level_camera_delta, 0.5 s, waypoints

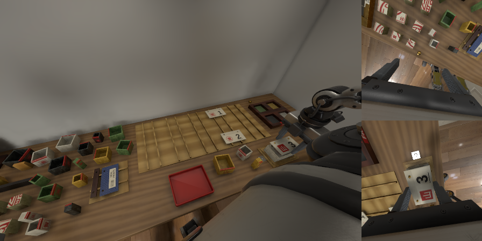R 407 412 286, 0 100 0, 31 0 -95, 57. L -401 332 -20, 0 100 0, 86 0 52, 110. Base. Head -31 45. Camera 485, 0 71 71, 100 0 0

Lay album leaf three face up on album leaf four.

R500515500500500500514 L500500500 B500500500
